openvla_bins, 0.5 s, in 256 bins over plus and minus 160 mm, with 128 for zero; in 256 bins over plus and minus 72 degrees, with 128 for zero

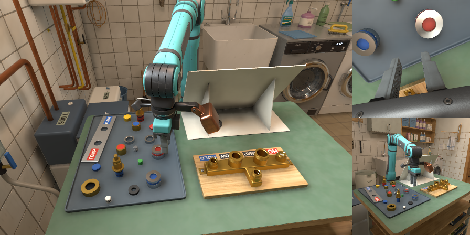R -34 87 692, 1 81 58, 11 -58 81, 30. Base. Camera 1392, 0 -82 -58

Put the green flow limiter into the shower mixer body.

74 152 147 128 128 128 69 128 128 128
